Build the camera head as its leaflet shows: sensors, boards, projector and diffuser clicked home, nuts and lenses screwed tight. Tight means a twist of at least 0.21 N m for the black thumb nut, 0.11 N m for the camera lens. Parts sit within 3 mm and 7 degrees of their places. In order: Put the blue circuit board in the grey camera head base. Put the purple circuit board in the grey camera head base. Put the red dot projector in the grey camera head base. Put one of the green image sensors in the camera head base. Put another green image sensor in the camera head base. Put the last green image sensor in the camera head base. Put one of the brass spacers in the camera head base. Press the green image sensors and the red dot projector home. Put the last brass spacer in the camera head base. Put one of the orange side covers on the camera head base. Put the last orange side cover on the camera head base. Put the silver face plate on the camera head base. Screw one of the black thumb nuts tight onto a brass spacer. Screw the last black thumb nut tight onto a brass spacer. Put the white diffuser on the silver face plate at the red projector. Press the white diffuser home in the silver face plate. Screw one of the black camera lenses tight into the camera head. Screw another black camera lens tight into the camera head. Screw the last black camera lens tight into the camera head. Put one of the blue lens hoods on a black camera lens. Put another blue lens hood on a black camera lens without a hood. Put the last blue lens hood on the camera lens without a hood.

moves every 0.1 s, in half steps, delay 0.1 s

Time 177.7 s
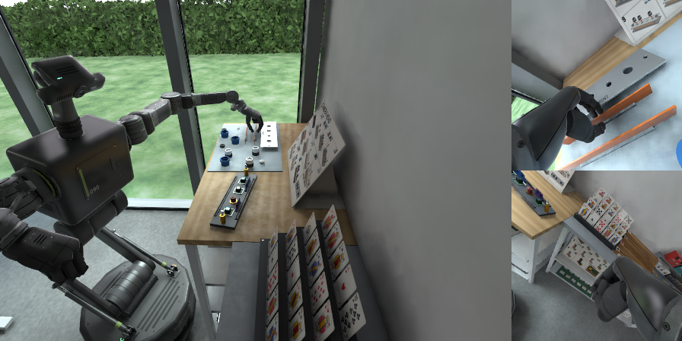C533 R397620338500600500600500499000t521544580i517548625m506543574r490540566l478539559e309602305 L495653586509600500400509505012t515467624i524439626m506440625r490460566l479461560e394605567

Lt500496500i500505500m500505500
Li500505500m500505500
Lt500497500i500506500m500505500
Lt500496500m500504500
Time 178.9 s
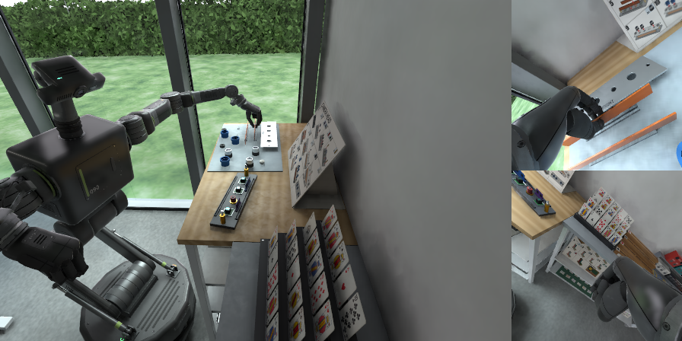C533 R397620338500600500600500499000t521544580i517548625m506543574r490540566l478539559e309602305 L495643586509600500401509505000t515461624i524447625m506447625r490460561l479460555e394604567

hold
Lr500499497l500499498
hold
L499496492
L497484464i499505498r500499499l500499498
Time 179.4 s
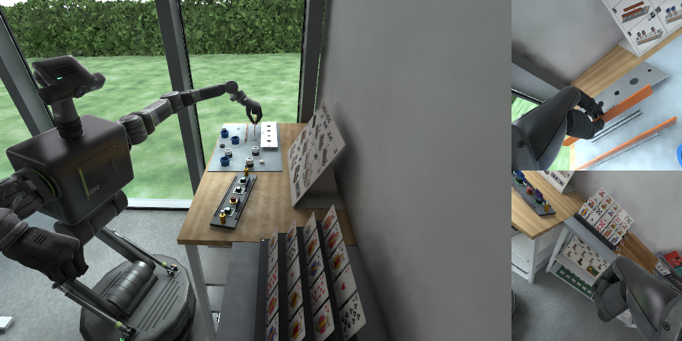C533 R397620338500600500600500499000t521544580i517548625m506543574r490540566l478539559e309602305 L495640586509600500400509505000t515461624i523447625m506448625r490459558l479459552e394604567

L496472434500502500500
L494466406500504500500
L495466392503506501500r499499499
L493468384503506501500e490504502
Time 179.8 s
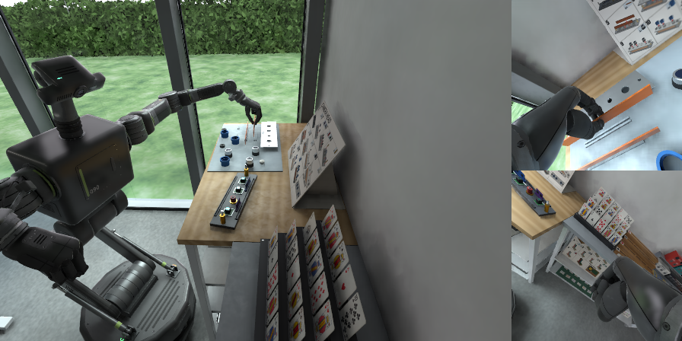C533 R397620338500600500600500499000t521544580i517548625m506543574r490540566l478539559e309602305 L494636572509600500401509507000t515461624i523447625m506448625r490458557l478459551e390603567

L493472382e500504500
L493476384500504500500e506502499
L493480384500506500500
L495480383500508500500
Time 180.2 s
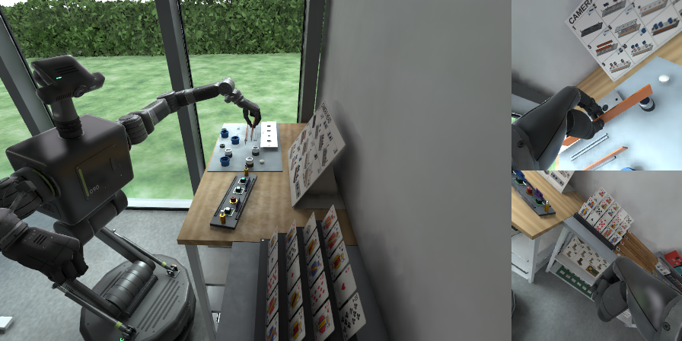C533 R397620338500600500600500499000t521544580i517548625m506543574r490540566l478539559e309602305 L493631550509600501401509510000t515461624i523447625m506448625r490458556l478458551e391604567

L493482384501506502500
L494482382501506502500
L493482384501506502500
L493488382
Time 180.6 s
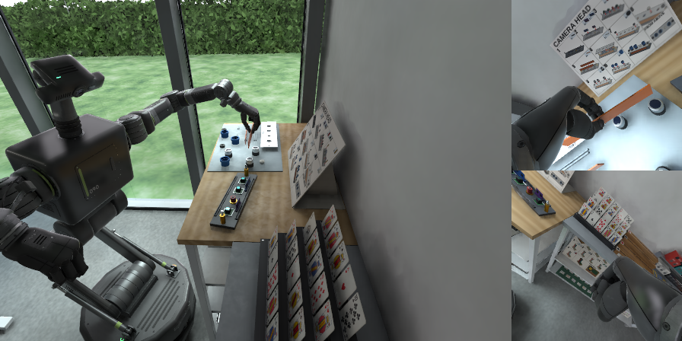C533 R397620338500600500600500499000t521544580i517548625m506543574r490540566l478539559e309602305 L491627526508600501401508514000t515461624i523447625m506448625r490458556l478458551e398602565

L493494382500506500500
L494500380500506500500
L494500382501506502500
L493500382501506502500
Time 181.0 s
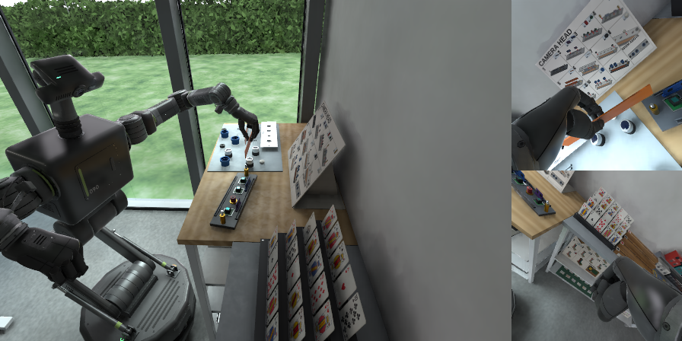C533 R397620338500600500600500499000t521544580i517548625m506543574r490540566l478539559e309602305 L489627503508600502402508518000t515461624i523447625m506448625r490458556l478458551e411601561

L493502382500506500500
L493504384500506500500e578488449
L493506384502506499500e579486442
L493506382502506499500e579482433
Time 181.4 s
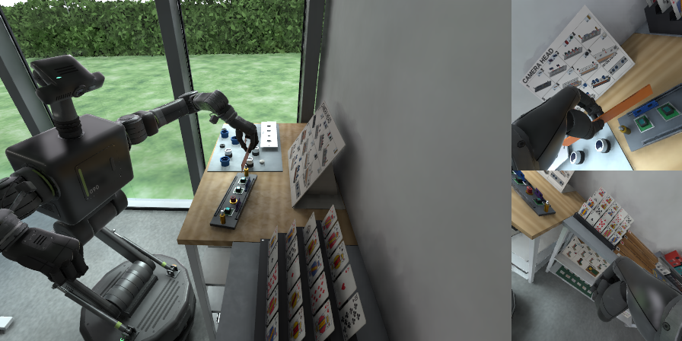C533 R398620338500600500600500499000t521544580i517548625m506543574r490540566l478539559e309602305 L488627479508600502403507522000t515461624i523447625m506448625r490458556l478458551e426599551

L491508383
L492510387500504500500
L493520393501506502500
L494542415
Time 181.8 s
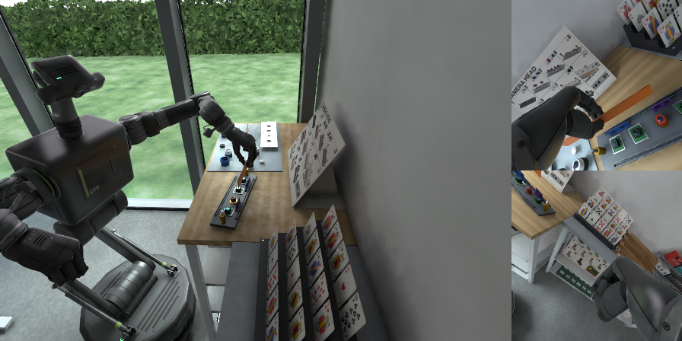C533 R398620338500600500600500499000t521544580i517548625m506543574r490540566l478539559e309602305 L486630456508600503403507525000t515461624i523447625m506448625r490458556l478458551e441598535

L495566441500502500500
L496572471
L498558490
L497532499
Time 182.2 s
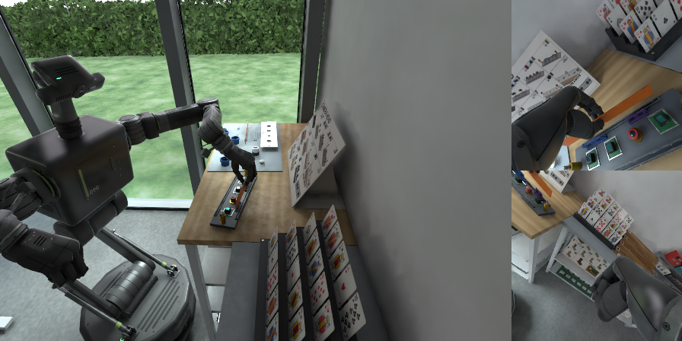C533 R398620338500600500600500499000t521544580i517548625m506543574r490540566l478539559e309602305 L485642445507600503404506526000t515461624i523447625m506448625r490458556l478458551e445603529

hold
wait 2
L499498503
hold
L498498505
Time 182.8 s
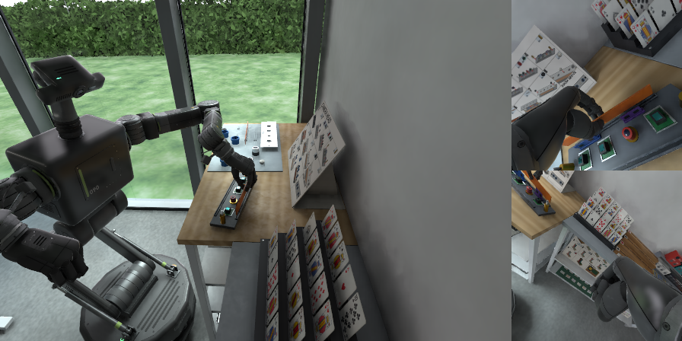C533 R398620338500600500600500499000t521544580i517548625m506543574r490540566l478539559e309602305 L485645445507600503404506527000t515461624i523447625m506448625r490458556l478458551e445604529

L498498505
hold
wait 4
L499504503500502496500e497496503
L497510503499502492500
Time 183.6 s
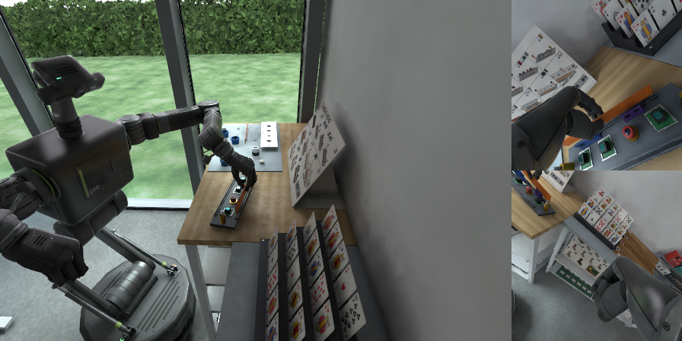C533 R398620338500600500600500499000t521544580i517548625m506543574r490540566l478539559e309602305 L485645445508600503404507527000t515461624i523447625m506448625r490458556l478458551e445603530

L497512503
L497510503
L498508501
L497508499
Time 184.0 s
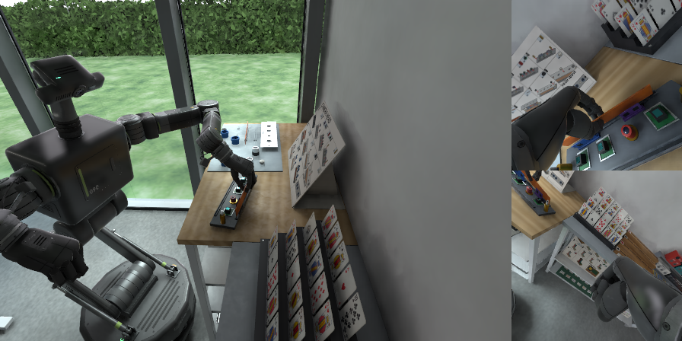C533 R398620338500600500600500499000t521544580i517548625m506543574r490540566l478539559e309602305 L485648446511599502404510527000t515461624i523447625m506448625r490458556l478458551e444604531

L498506496
L498504496497500499500
L499504498496500500500
L499504503494500501500
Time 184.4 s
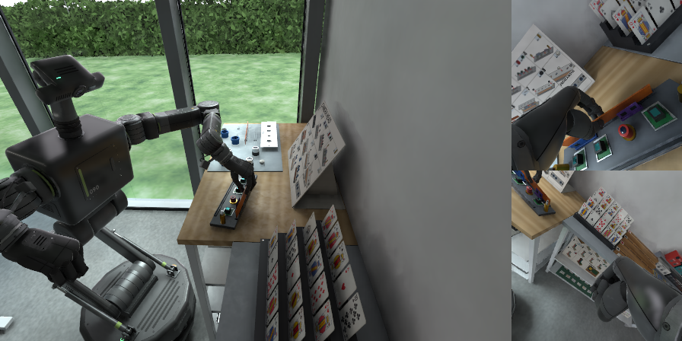C533 R398620338500600500600500499000t521544580i517548625m506543574r490540566l478539559e309602305 L485649445511599501404510527000t515461624i523447625m506448625r490458556l478458551e444605530

L500502504
L500504504496500502500
L499504503496500502500
L499504503496500502500
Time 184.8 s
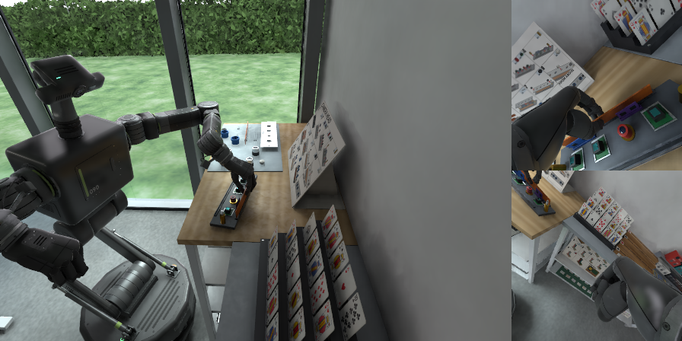C533 R398620338500600500600500499000t521544580i517548625m506543574r490540566l478539559e309602305 L485650445510599498404510527000t515461624i523447625m506448625r490458556l478458551e443606532

L499504503
L499504503498500501500
Lt500490497m499504499r500499500
L499500503
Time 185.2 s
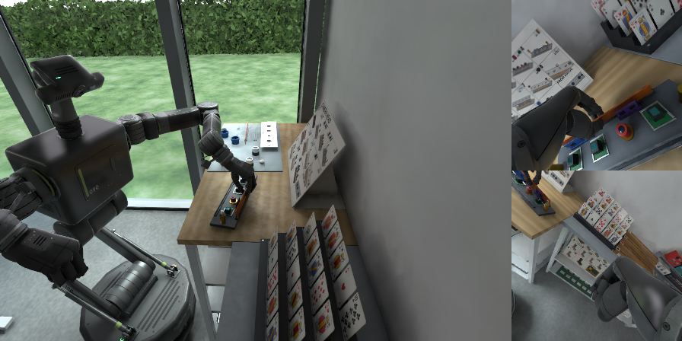C533 R398620338500600500600500499000t521544580i517548625m506543574r490540566l478539559e309602305 L485651445510599497404510527000t515461624i523447625m506448625r490458556l478458551e443606532

hold
hold
Lt500495498i500503499m500502499
L499498503t500501500i500501500m501500500
Li500499500m500499500
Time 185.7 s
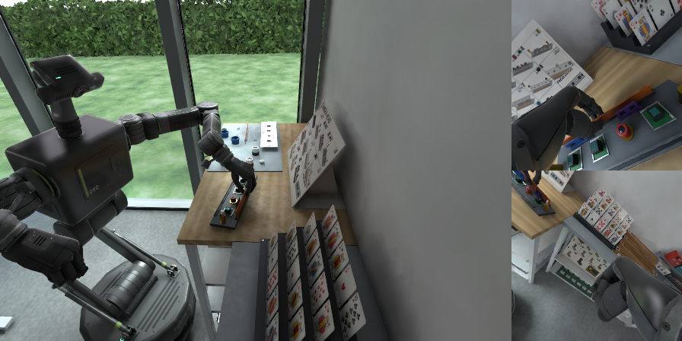C533 R398620338500600500600500499000t521544580i517548625m506543574r490540566l478539559e309602305 L485651445510599497404510527000t515461624i524447626m506447626r490457556l478458551e443606533

L499494503t500501500i499498500m500498500
L501474506t500502500i500497500m499498500
L500450515t500503500i500497500m500497500
L498440538500498500500t500507500i500492500m500492500r500502503l500501503
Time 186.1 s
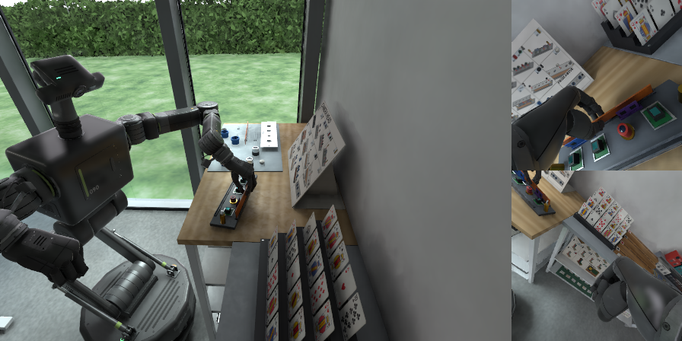C533 R398620338500600500600500499000t521544580i517548625m506543574r490540566l478539559e309602305 L485648446509599497404510527004t515464624i524444626m506445626r490457556l478458551e442605534

L496446563t500505500r500503504
L497456589500496500500r500502507l501502506
L496466603500496500500l500501504
L497472609500494500500r500500504l500500502
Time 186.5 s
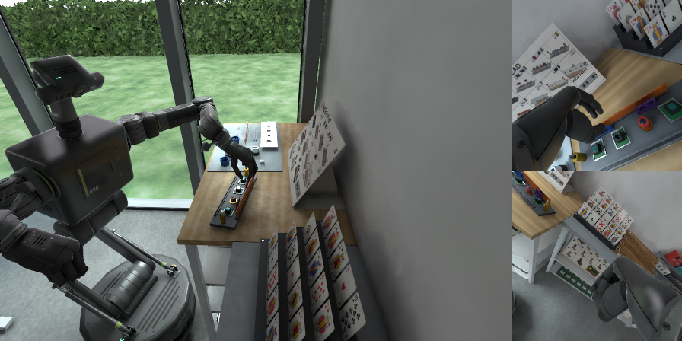C533 R398620338500600501600500499000t521544580i517548625m506543574r490540566l478539559e309602305 L485638460510599497404510525017t515469624i523437626m506437626r490460562l478460556e432602546

L497474614500494500500l500500502
L497480614500494500500r500500502
L498488615
L497496614501496502500l501500501
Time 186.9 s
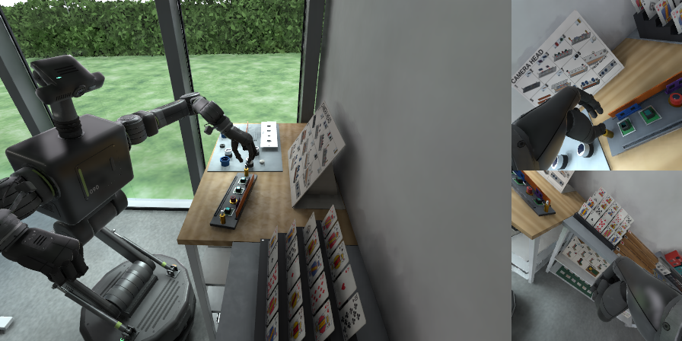C533 R398620338500600501600500499000t521544580i517548625m506543574r490540566l478539559e309602305 L484634482510599497403510521017t515469624i523437626m506437626r490460565l478461558e415602559

L497502614501494502500l501500501
L498506615500494500500
L498508615500494500500e420506528
L498508615500494500500e426512521
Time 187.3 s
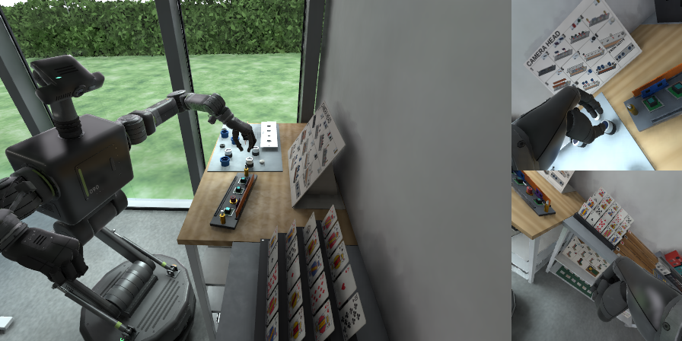C533 R397620338500600500600500499000t521544580i517548625m506543574r490540566l478539559e309602305 L484635505509600497402510518017t515469624i523437626m506437626r490460566l479461559e397602566

L498508611
L499510613503496501500
L497510614503494501500
L497508614500494500500
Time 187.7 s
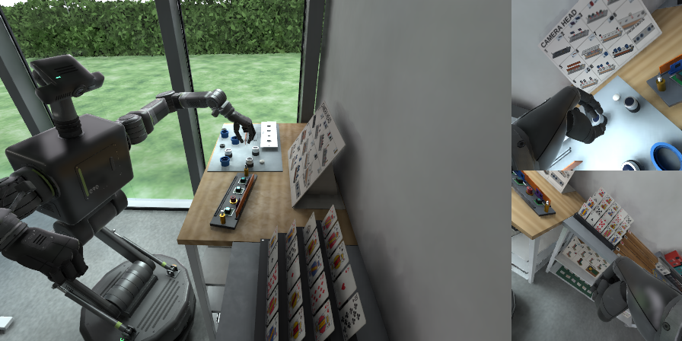C533 R397620338500600500600500499000t521544580i517548625m506543574r490540566l478539559e309602305 L484637528509600498402509515017t515469624i523437626m506437626r490460566l479461559e385603568

L497508614500494500500
L499510613500494500500e472506502
L499510613502494499500e478508501
L499510613503494501500e489508501
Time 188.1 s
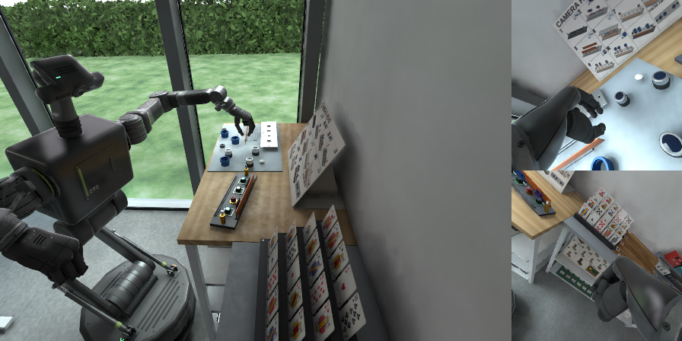C533 R397620338500600500600500499000t521544580i517548625m506543574r490540566l478539559e309602305 L483639551509600498401509511017t515469624i523437626m506437626r490460566l479461559e379604569

L498508611501494502500
L498508611500494500500
L497510609
L498516593502496499500
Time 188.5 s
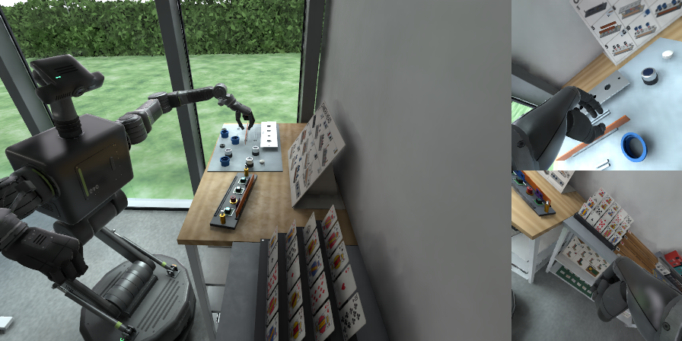C533 R397620338500600500600500499000t521544580i517548625m506543574r490540566l478539559e309602305 L483641574509600498401509507017t515469624i523437626m506437626r490460566l479461559e379605569

L501518574503496501500
L501512541
L500504513
hold
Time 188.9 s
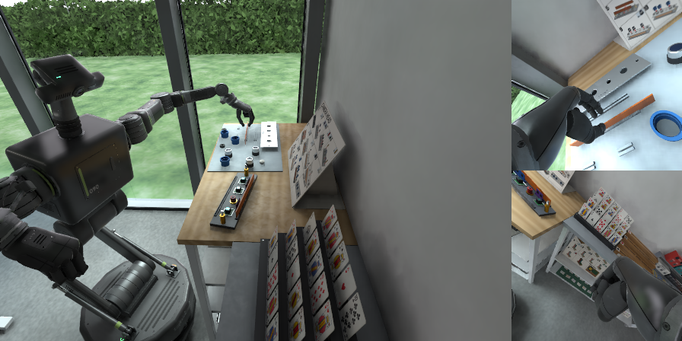C533 R397620338500600500600500499000t521544580i517548625m506543574r490540566l478539559e309602305 L483644587509600499400509505017t515469624i523437626m506437626r490460566l479461559e381605569

hold
hold
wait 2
L502498495
hold
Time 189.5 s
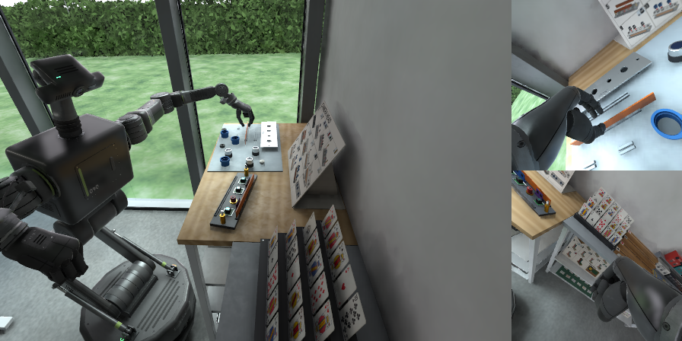C533 R397620338500600500600500499000t521544580i517548625m506543574r490540566l478539559e309602305 L483644587509600500400509505017t515469624i523437626m506437626r490460566l479461559e381605569

L502498495
hold
hold
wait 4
L502520499
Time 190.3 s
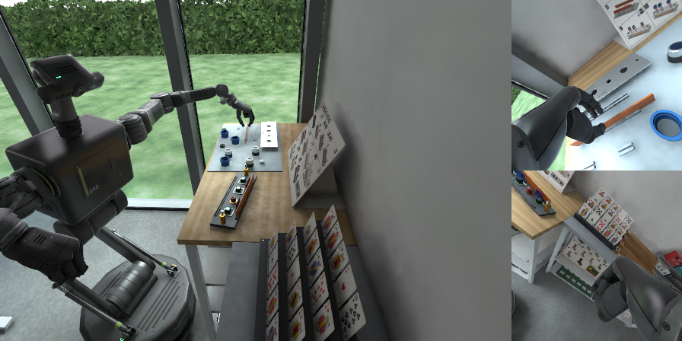C533 R397620338500600500600500499000t521544580i517548625m506543574r490540566l478539559e309602305 L483644587509600500400509505017t515469624i523437626m506437626r490460566l479461559e381605569

L500540500
L500546500
L499534498e500510500
L501518497
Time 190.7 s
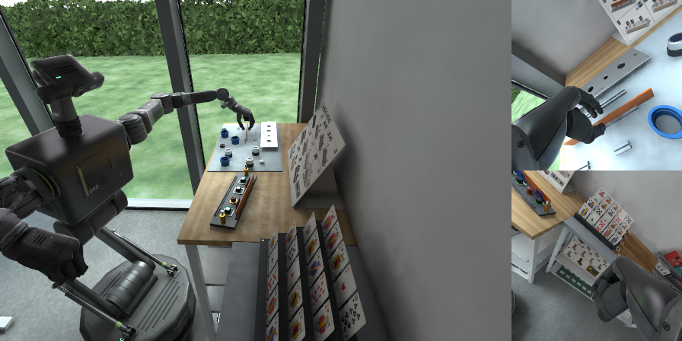C533 R397620338500600500600500499000t521544580i517548625m506543574r490540566l478539559e309602305 L483651587509600500400509505017t515469624i523437626m506437626r490460566l479461559e381606569

hold
L501496497
hold
hold
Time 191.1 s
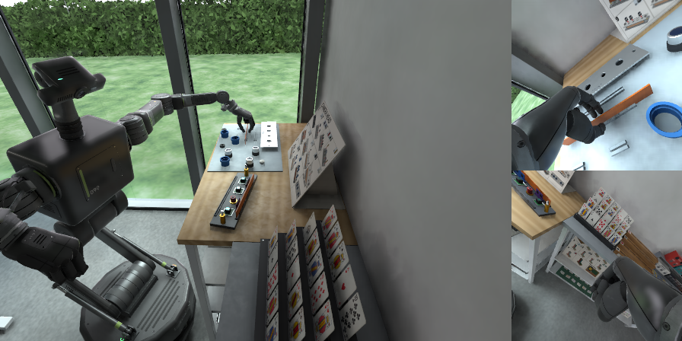C533 R397620338500600500600500499000t521544580i517548625m506543574r490540566l478539559e309602305 L483653587509600500401509505017t515469624i523437626m506437626r490460566l479461559e381606569

Lt500496501i500506500m501506500
hold
Lt500495500i500506499m500506499
Lt500494499i500506499m500506499
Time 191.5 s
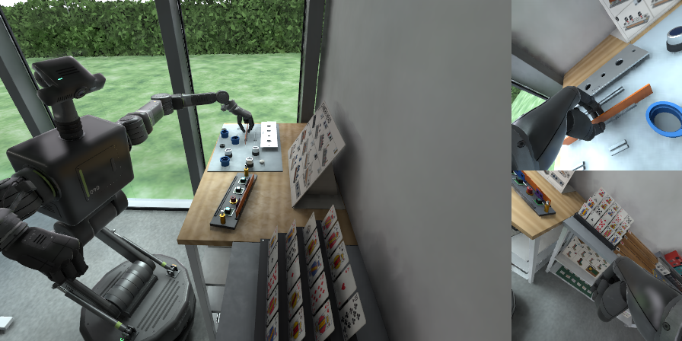C533 R397620338500600500600500499000t521544580i517548625m506543574r490540566l478539559e309602305 L483653587509600500400509505008t515465625i523443625m507443626r490460566l479461559e381606569

Lt500494500i500505500m500506500
Li500504500
Lt500499499i500500499m500501499
Lt501494497i499501499m499502498r500500499l500500499
